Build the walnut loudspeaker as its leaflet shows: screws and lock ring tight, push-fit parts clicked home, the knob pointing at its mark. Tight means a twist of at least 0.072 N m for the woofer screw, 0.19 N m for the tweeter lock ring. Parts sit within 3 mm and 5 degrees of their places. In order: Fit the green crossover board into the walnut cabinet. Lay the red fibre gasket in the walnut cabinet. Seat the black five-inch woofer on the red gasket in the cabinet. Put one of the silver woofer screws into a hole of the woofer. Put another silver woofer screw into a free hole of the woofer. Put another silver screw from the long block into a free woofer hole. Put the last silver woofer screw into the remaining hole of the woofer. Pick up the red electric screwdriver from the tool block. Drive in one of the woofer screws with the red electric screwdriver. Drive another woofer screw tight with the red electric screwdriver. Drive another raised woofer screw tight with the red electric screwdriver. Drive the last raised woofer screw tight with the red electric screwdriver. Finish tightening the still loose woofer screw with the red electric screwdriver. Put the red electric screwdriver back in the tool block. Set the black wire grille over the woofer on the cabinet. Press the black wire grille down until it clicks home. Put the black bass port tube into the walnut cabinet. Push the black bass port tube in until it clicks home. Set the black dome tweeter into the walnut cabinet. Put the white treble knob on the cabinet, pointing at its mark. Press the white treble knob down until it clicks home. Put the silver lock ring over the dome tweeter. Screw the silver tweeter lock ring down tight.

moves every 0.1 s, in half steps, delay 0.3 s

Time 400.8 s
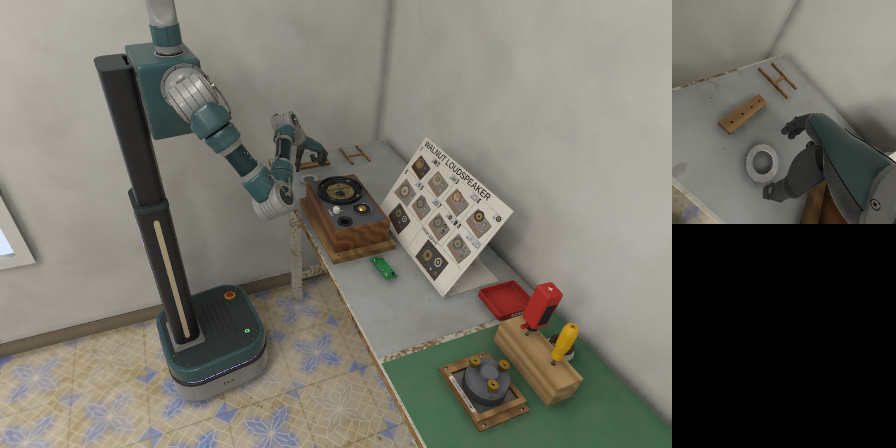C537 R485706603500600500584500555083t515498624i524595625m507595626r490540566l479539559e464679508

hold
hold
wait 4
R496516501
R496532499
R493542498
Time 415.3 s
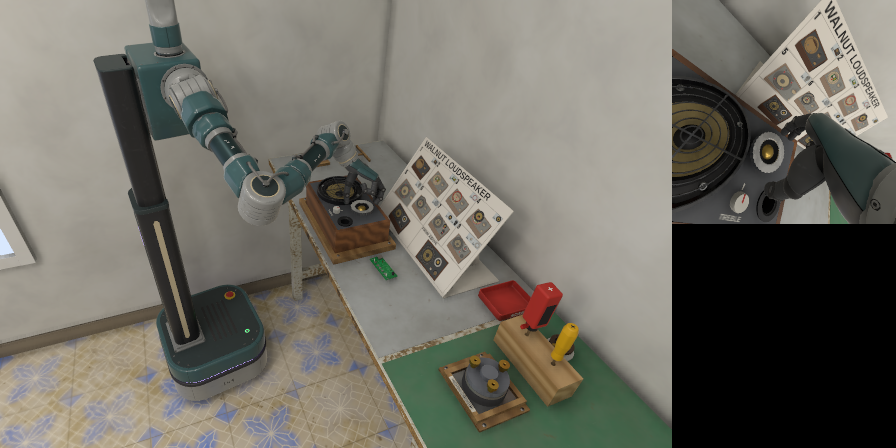C537 R528686524497596474596510525076t515501624i524593625m507593625r490541566l479539560e464642458

R494500500485468505500
R496508499491480503500
R497516497
R500514483
R504504469
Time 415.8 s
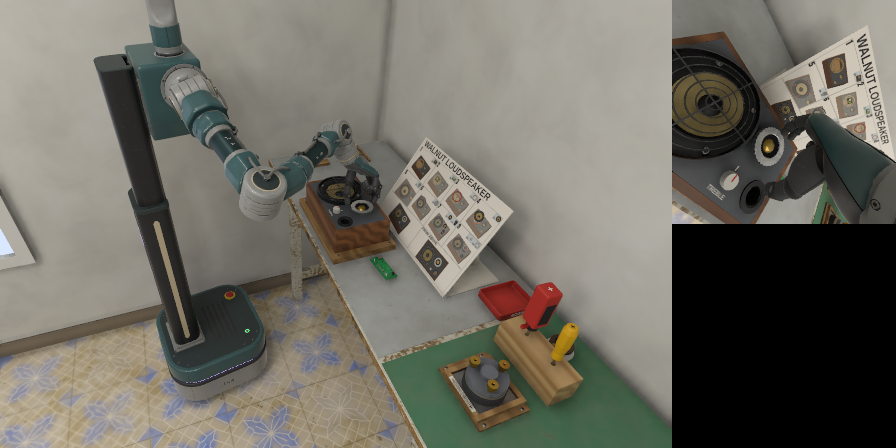C537 R527686523501592461584520551076t515501624i524593625m507593625r490541566l479539560e466638457

R497504456
R486504456i499498501
R472504463i499497501
R461504474i500496501
R455504486i501494501
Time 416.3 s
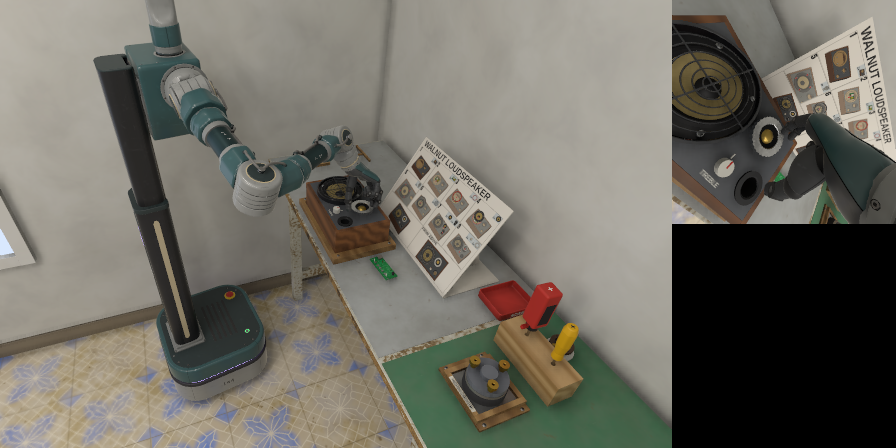C537 R528687517502592461583520552077t515501624i524595625m507593625r490541566l479539560e464632454

R451502498
R454502514i502495501
R460502525i502496500
R470502534
R481502541
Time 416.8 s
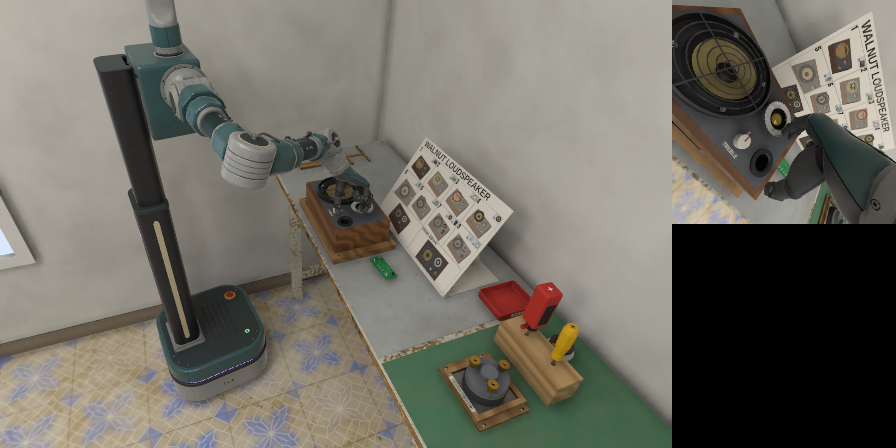C537 R519687512502592461583520552076t515502624i523592626m507593625r490541566l479539560e462612449

R495502544
R507502544i502502500
R520502538i502504500
R530502530
R538502516i501507500
